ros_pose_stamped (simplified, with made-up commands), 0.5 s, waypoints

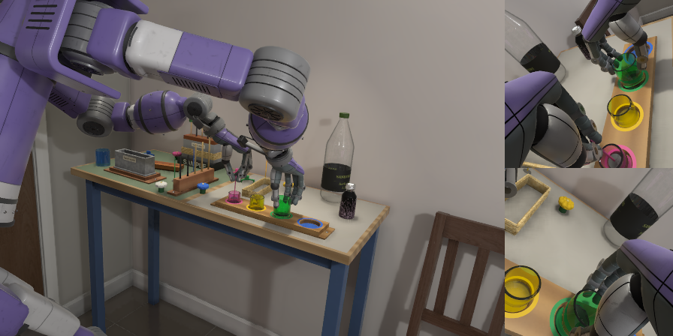R 511 -334 57, 0 0 -100, 100 -4 0, 38, tips 15 20 124, 21 73 125, 3 73 125, -12 68 122. L 506 -184 87, 0 -6 -100, -64 76 -5, 0, tips 15 -37 124, 21 -52 126, 4 -54 125, -12 -48 122. Base. Camera -348 -807 418, 80 54 -27, 57 -82 7
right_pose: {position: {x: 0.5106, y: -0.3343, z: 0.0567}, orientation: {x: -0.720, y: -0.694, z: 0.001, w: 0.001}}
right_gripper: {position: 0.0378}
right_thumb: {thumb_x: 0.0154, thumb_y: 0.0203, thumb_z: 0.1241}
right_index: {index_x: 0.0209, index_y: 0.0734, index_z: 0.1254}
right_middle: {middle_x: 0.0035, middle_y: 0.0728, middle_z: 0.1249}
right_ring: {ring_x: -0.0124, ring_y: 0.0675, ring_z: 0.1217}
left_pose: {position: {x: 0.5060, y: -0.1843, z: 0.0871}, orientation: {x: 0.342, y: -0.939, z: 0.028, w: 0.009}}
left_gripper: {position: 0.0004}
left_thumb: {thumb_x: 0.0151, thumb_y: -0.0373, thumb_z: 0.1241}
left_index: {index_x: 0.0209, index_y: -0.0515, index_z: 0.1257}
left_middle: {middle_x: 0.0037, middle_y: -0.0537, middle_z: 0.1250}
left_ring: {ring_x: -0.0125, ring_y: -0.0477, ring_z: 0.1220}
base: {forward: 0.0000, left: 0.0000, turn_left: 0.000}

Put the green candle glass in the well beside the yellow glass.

right_pose: {position: {x: 0.5106, y: -0.3342, z: 0.0475}, orientation: {x: -0.720, y: -0.694, z: 0.001, w: 0.001}}
right_gripper: {position: 0.0232}
right_thumb: {thumb_x: 0.0162, thumb_y: 0.0351, thumb_z: 0.1207}
right_index: {index_x: 0.0205, index_y: 0.0635, index_z: 0.1235}
right_middle: {middle_x: 0.0039, middle_y: 0.0673, middle_z: 0.1233}
right_ring: {ring_x: -0.0124, ring_y: 0.0675, ring_z: 0.1218}
left_pose: {position: {x: 0.5061, y: -0.1849, z: 0.0711}, orientation: {x: 0.342, y: -0.939, z: 0.029, w: 0.008}}
left_gripper: {position: 0.0000}
left_thumb: {thumb_x: 0.0153, thumb_y: -0.0388, thumb_z: 0.1235}
left_index: {index_x: 0.0208, index_y: -0.0499, index_z: 0.1251}
left_middle: {middle_x: 0.0037, middle_y: -0.0537, middle_z: 0.1243}
